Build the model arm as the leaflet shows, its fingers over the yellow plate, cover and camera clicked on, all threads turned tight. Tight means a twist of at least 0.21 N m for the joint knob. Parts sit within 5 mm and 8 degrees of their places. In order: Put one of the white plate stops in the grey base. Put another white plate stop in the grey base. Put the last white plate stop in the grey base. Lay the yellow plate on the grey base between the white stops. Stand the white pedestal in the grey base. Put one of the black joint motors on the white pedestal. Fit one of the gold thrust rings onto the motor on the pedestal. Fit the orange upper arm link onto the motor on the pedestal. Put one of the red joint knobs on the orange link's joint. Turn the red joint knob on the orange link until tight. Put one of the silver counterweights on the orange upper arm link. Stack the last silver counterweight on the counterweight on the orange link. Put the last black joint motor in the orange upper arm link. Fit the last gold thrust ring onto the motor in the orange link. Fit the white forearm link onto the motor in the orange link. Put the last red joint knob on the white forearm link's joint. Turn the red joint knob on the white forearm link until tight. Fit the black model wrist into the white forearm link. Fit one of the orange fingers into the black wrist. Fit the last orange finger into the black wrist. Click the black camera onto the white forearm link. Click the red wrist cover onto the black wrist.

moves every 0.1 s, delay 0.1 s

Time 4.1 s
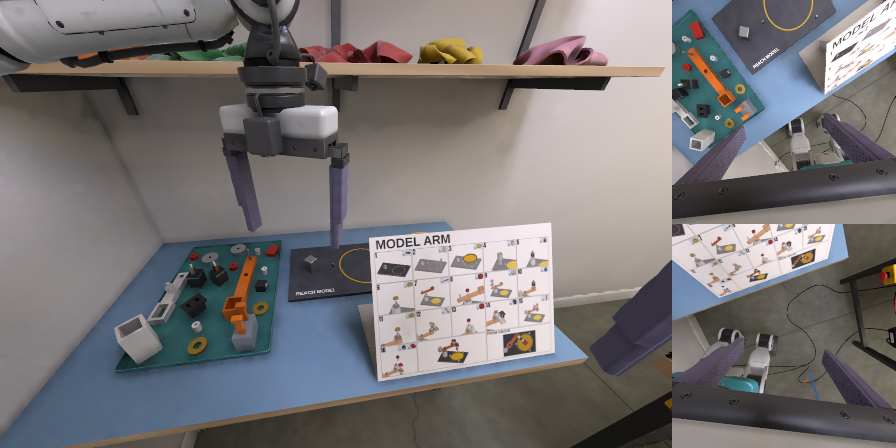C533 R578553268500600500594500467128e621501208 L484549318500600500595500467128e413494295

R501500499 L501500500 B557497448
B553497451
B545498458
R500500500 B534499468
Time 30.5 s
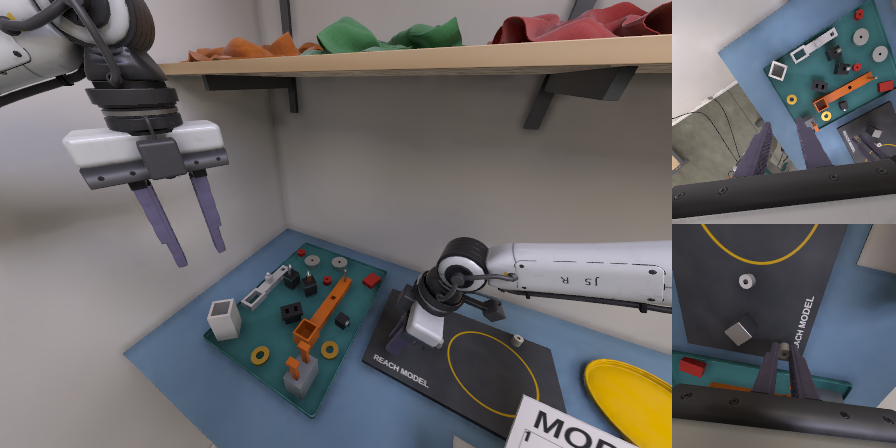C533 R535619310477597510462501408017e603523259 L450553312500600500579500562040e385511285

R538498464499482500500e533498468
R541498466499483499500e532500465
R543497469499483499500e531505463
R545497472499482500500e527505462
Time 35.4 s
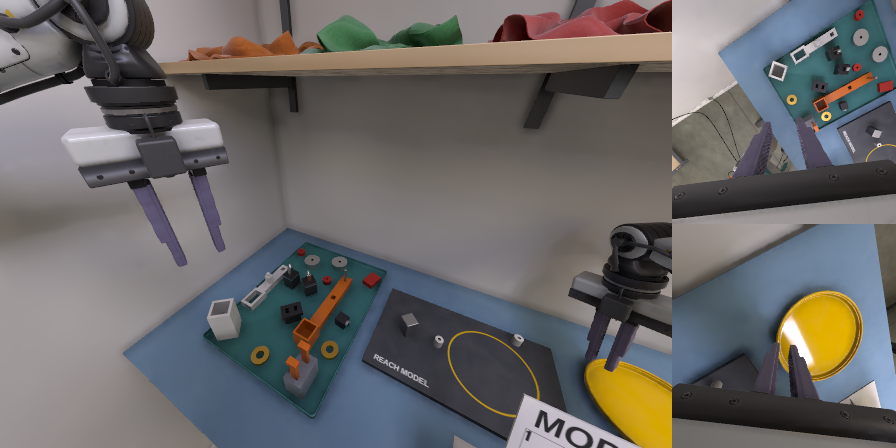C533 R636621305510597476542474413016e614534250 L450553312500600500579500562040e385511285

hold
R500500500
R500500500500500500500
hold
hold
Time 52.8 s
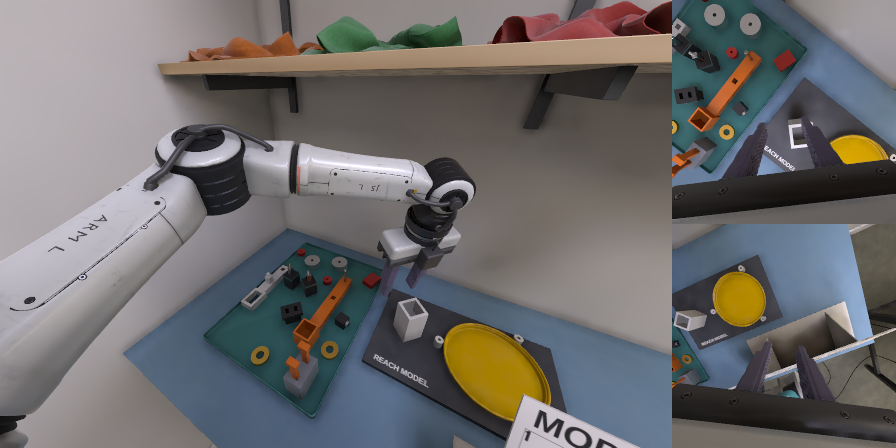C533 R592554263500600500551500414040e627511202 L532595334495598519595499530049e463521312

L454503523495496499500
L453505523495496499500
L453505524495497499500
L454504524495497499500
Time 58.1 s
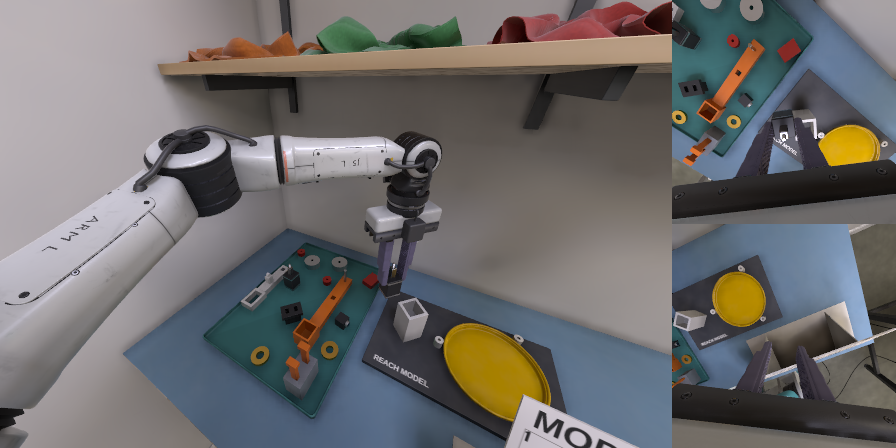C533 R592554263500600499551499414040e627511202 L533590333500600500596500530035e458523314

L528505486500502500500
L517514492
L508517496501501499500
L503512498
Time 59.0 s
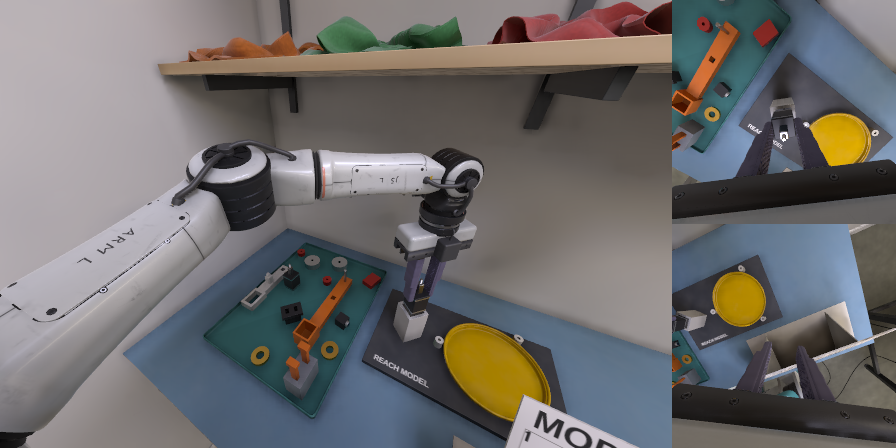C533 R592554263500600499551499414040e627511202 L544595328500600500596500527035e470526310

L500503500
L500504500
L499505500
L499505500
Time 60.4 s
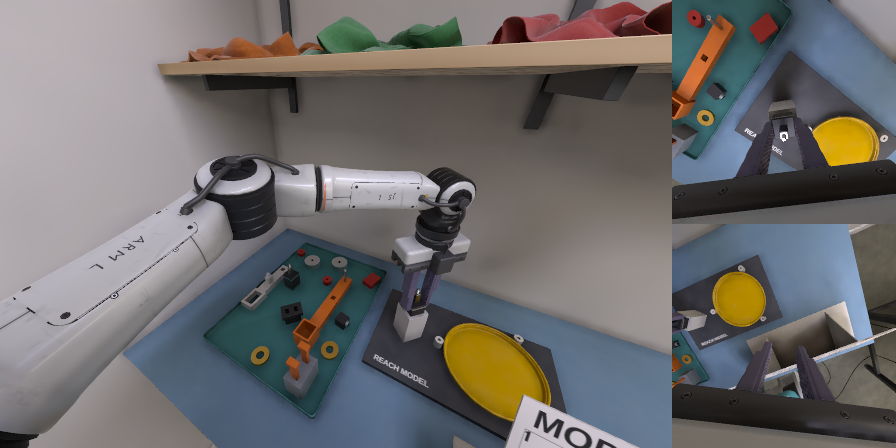C533 R592554263500600499551499414040e627511202 L544604328500600500596500527035e470530311

L500501500
L500501500500501500500
hold
hold
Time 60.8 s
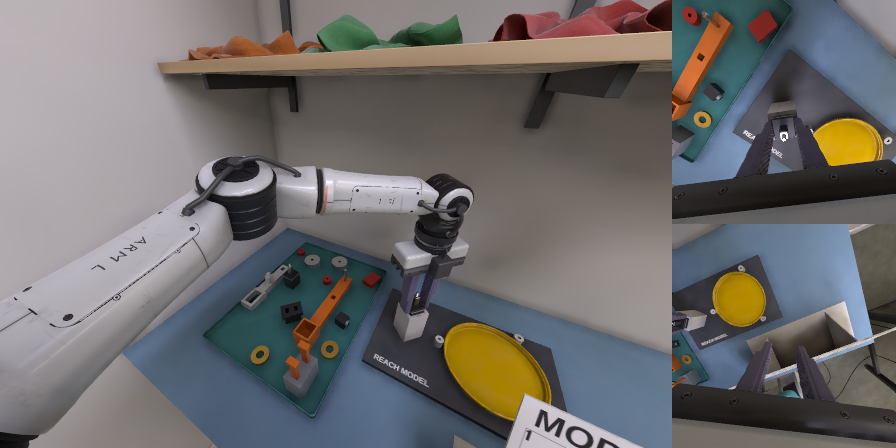C533 R592553263500600500551499414040e627511202 L544605328500600500596500526035e471530311

L500502500500500500510
L500502500500500500507
hold
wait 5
L500498500
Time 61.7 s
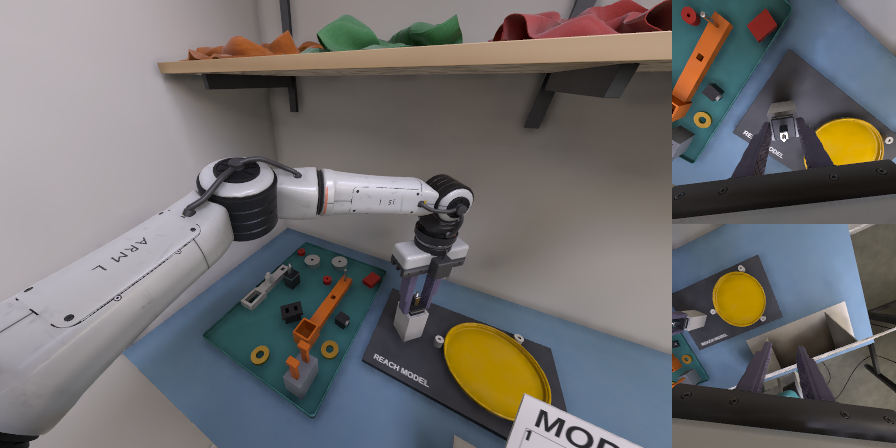C533 R592553263500600499551499414040e627511202 L544606328500600500596500526042e471530311

L500488500
L500477500
L500468500
L499462500
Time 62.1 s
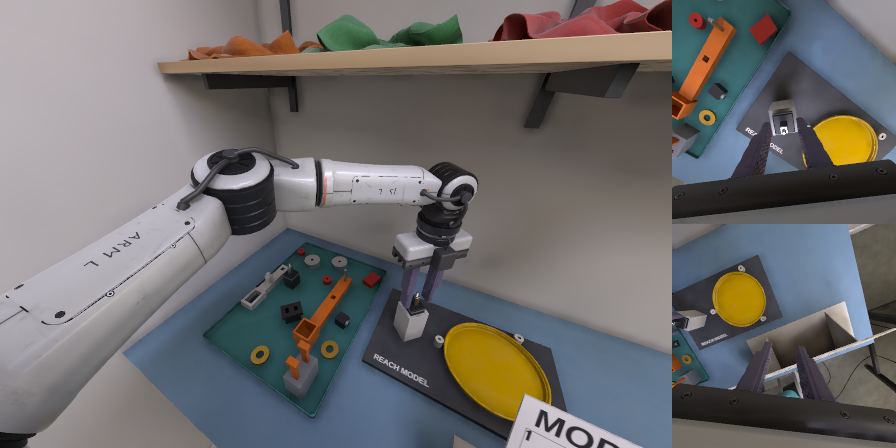C533 R592553263500600499551499414040e627511202 L544596328500600500596500526042e470525310

L494466501499502500500
L487475503498504500512
L474489506498506500500
L461501510498508500500
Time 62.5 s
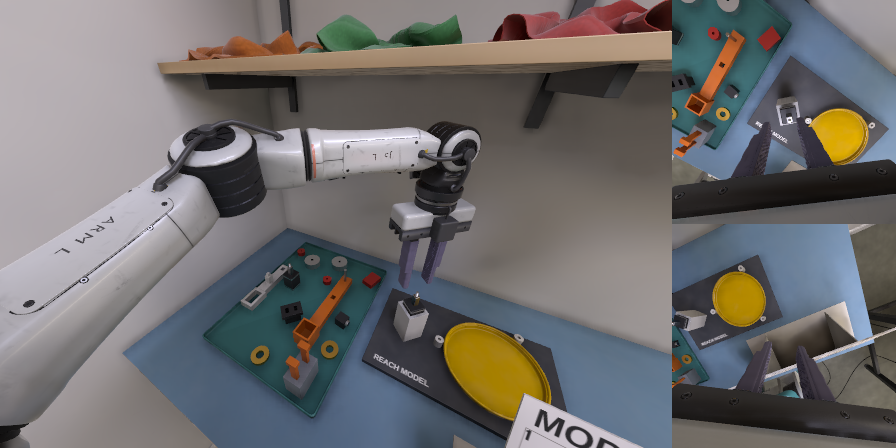C533 R592553263500600500551500414040e627511202 L537585329500600498598500521042e464520311

L454511511498509500500
L452517509497509500500
L452519506497509500500
L452519503497510500500e456507503
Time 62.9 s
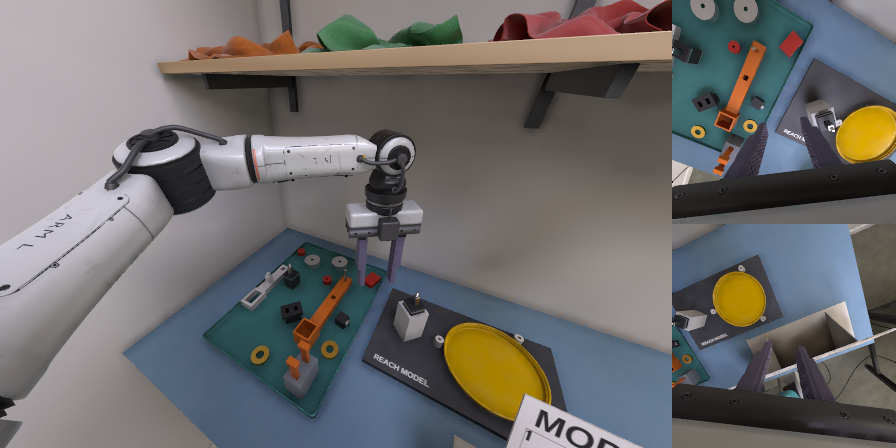C533 R592553263500600500551500414040e627511202 L516592333501600495600499507054e443524316

L451519499497510501500
L451519496497510501500
L452520492497510501500
L453519488497509501500
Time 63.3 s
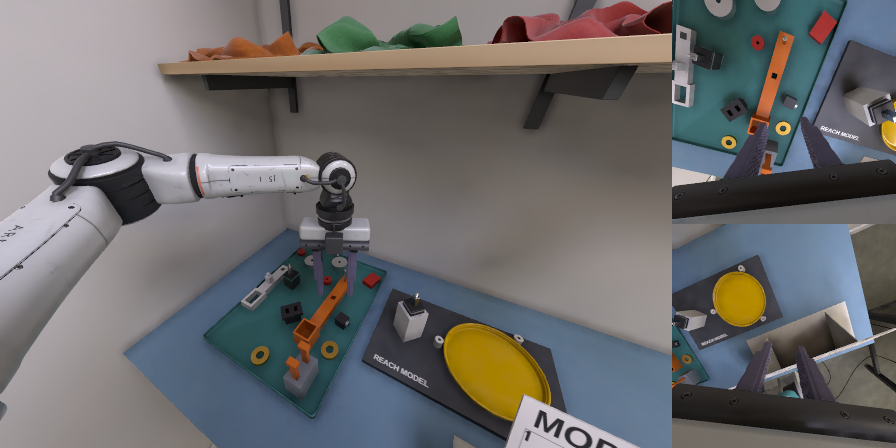C533 R592554263500600499551500414040e627511202 L495601332500600491600499491054e423529315

L454519484497509501500
L454519481497510501500
L455519478497510501500
L457519476497509502500
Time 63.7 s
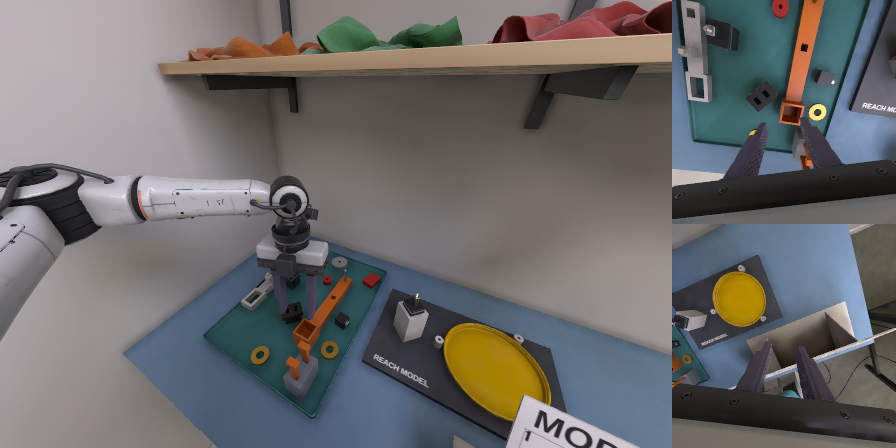C533 R592554263500600499551500414040e627511202 L476608325498599488597499478054e409533311

L460520475497509502500e470505482
L463522476497509501500
L474521484498507501500
L485518490498504501500
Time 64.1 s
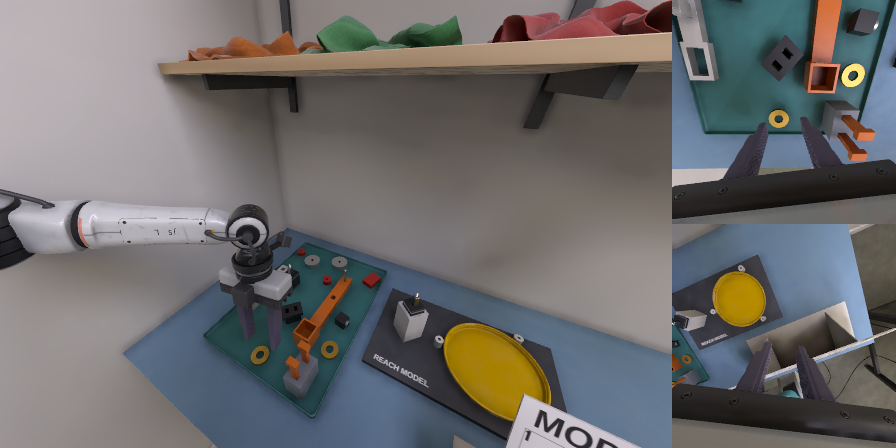C533 R592553263500600500551499414040e627511202 L459619314494599485593500464054e393537301

L494511496
hold
hold
hold
L501507500
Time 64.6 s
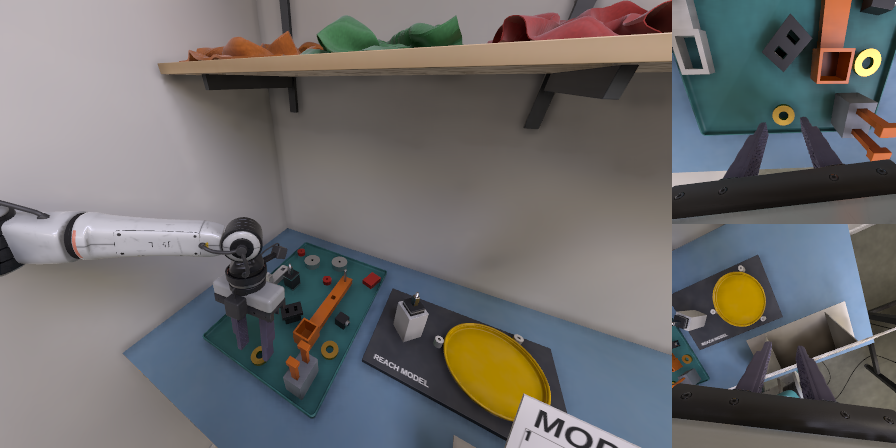C533 R592553263500600500551499414040e627511202 L457622313494598484593500463054e392538300

L501515500
L500518500
L500516501
L500509501
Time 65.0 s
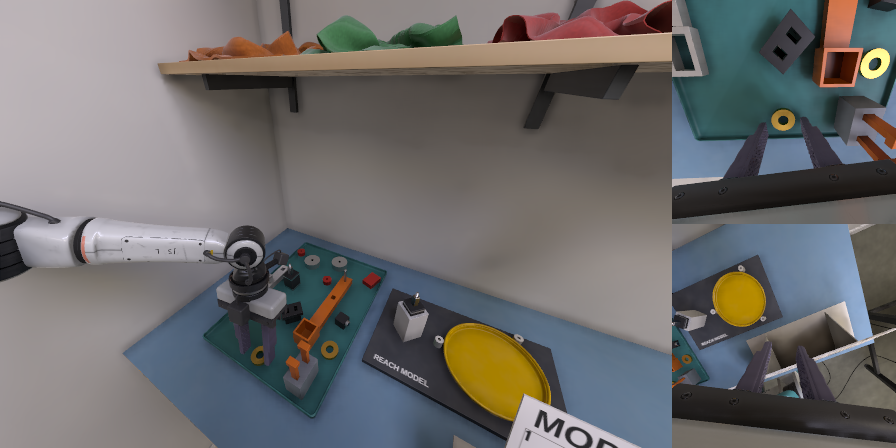C533 R592553263500600499551499414040e627511202 L457627313493598483593500463054e393540301

hold
L501500500501501500500
L500499500501501500460
L500499500500500500460
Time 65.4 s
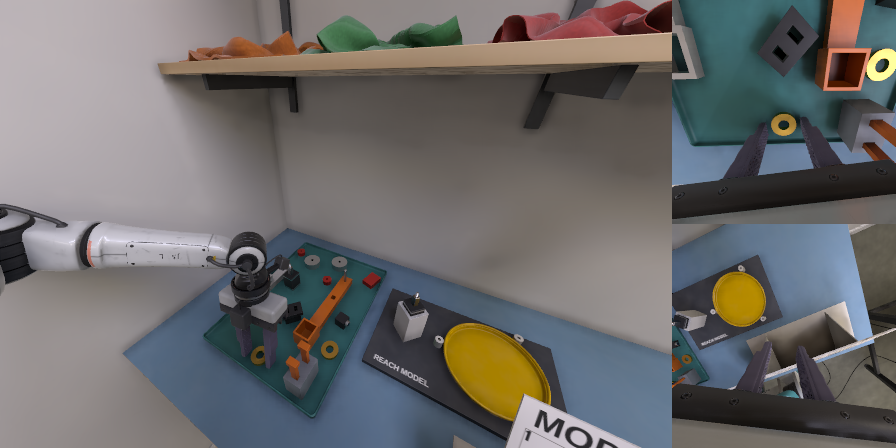C533 R592553263500600499551499414040e627511202 L457629313493598484593500462054e393541301

L500500500500499500460
L500500500500500500500
L500500500500500500460
L500500500500500500490
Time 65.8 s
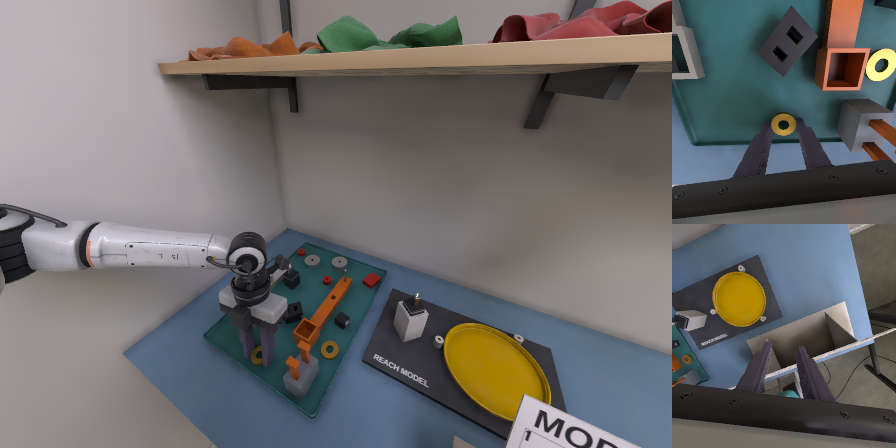C533 R592553263500600499551499414040e627511202 L457629313493599484593500462039e393541301

L500500500500500500490
L500500500500500500490
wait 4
L500491500
L502481500
L513477502500498500500
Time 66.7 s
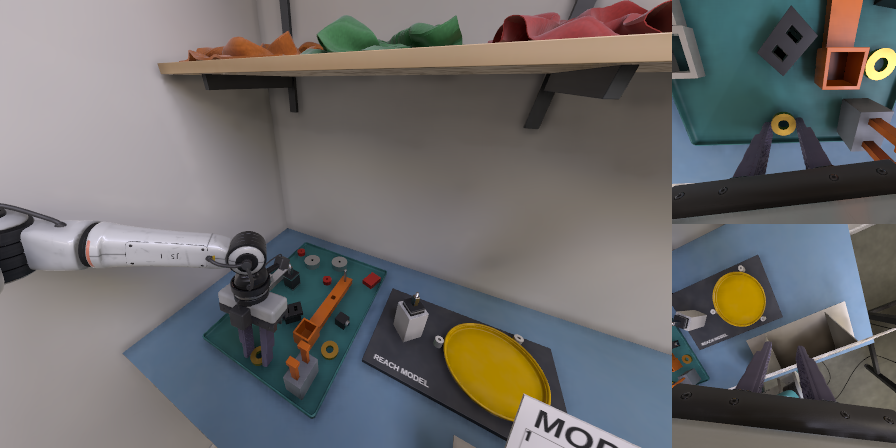C533 R592553263500600499551499414040e627511202 L457628313493599484593500462039e393540301

L526477504499496500500
L537476506499495501500
L544476507500495500500e536486521
L546477507501495499500
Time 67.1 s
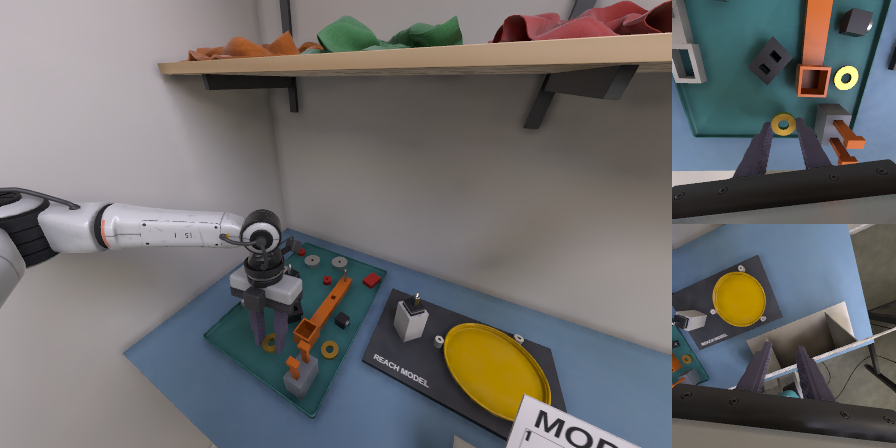C533 R592553263500600499551499414040e627511202 L470616315494598483595501468039e405535309

L546477507500494499500
L546478507500494500500
L546478508500494500500
L546477508500494499500
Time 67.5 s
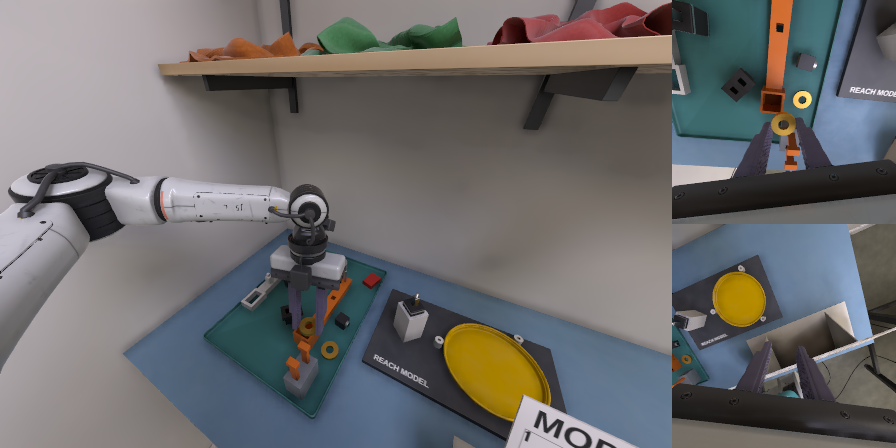C533 R592554263500600499551499414040e627511202 L488607318495598483597501475039e419532314

L546477507501494499500
L546477507501494500500e543486502
L546477508500494500500
L546477508500494499500
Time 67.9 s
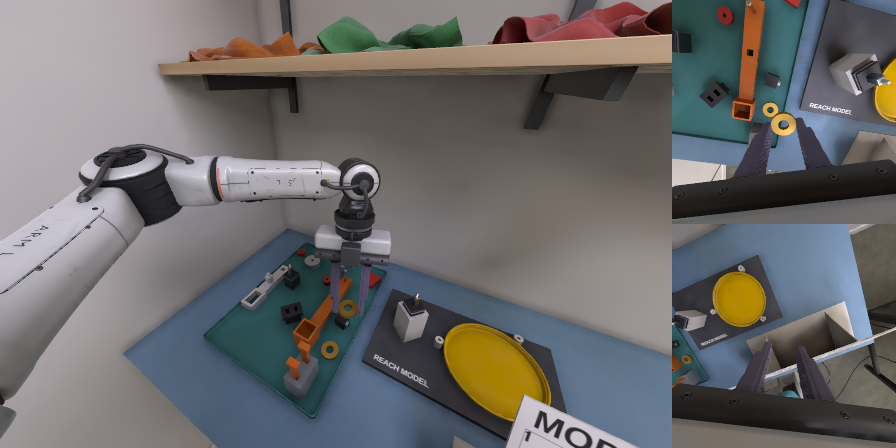C533 R592554263500600499551499414040e627511202 L509597321496598483599501485039e438527316

L546478507501494499500
L546480507501494499500
L545483508501495500500
L539494507501496500500
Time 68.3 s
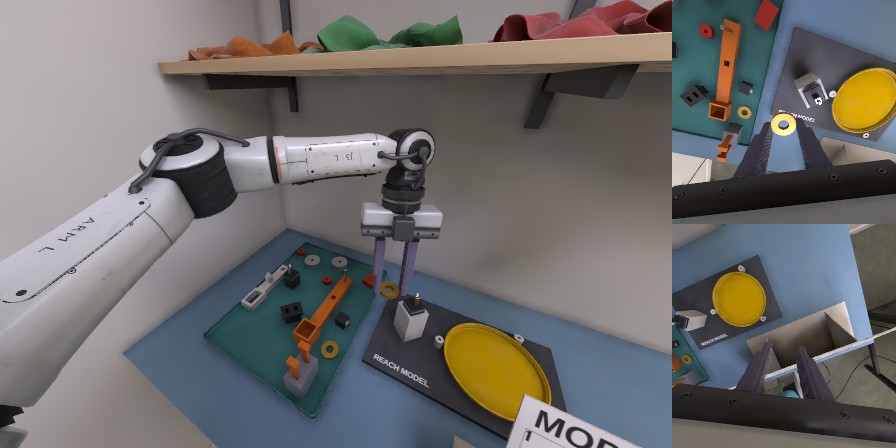C533 R592553263500600499551499414040e627511202 L530587324498598482600500494039e459524314

L530505505501496499500
L518514504501497499500
L508518503501498499500
L503512501
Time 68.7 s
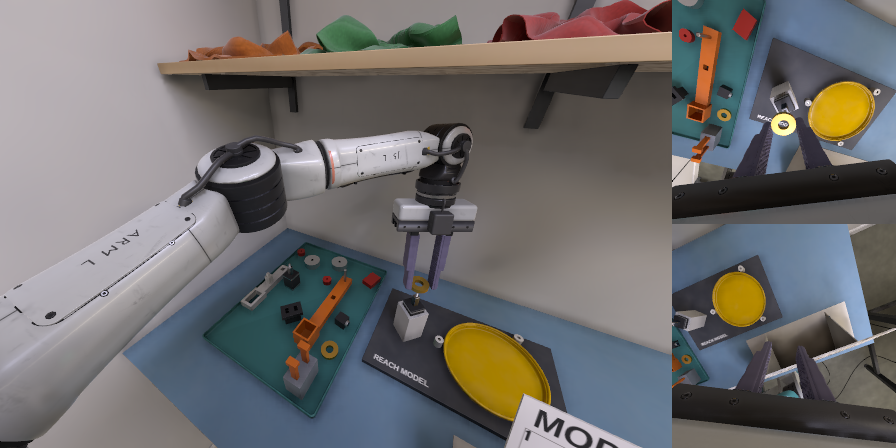C533 R592553263500600499551499414040e627511202 L543589326500598483600500500039e475527309

L500504500
hold
hold
L500507501
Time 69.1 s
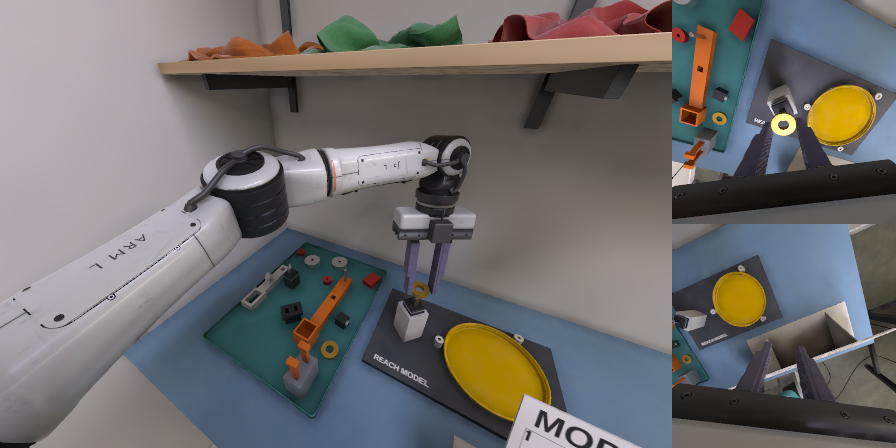C533 R592553263500600499551499414040e627511202 L544591327500599483600500501039e474527309

L500513501
L500511500499499501500
L499507500
L500506500500500500500
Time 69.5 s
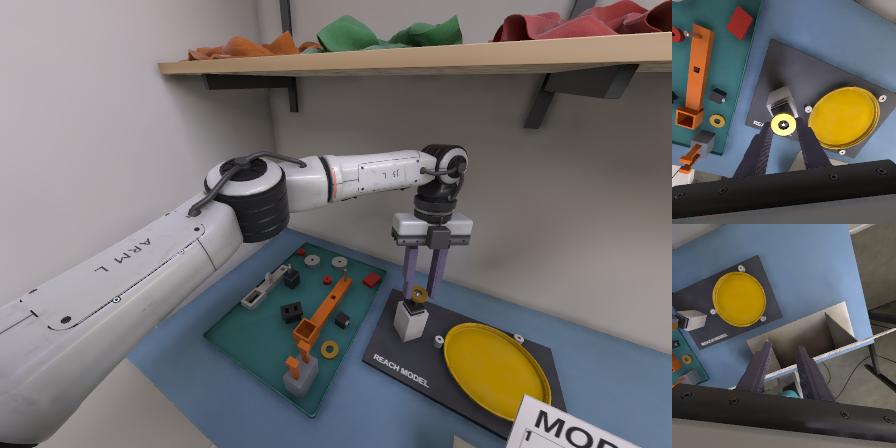C533 R592553263500600499551499414040e627511202 L544595327500598482600500501039e475529309

L500506500
hold
L500501500
hold
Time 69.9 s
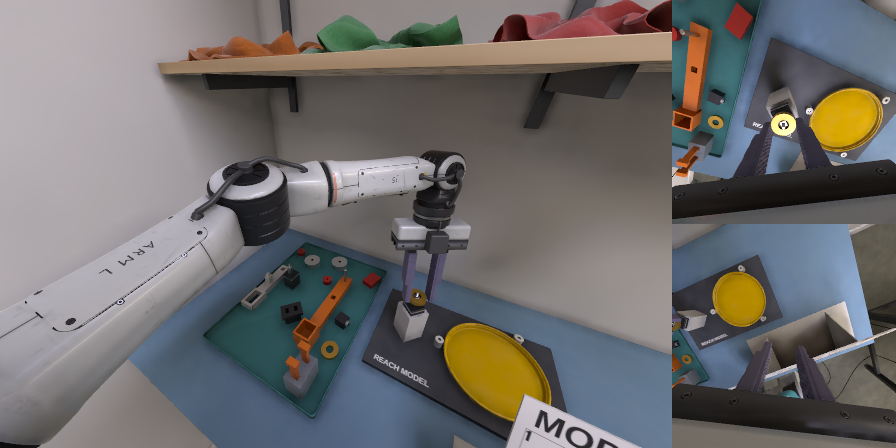C533 R592553263500600499551499414040e627511202 L544597327500598482600500501039e475531309

hold
L500505500
L500510500
L500511500
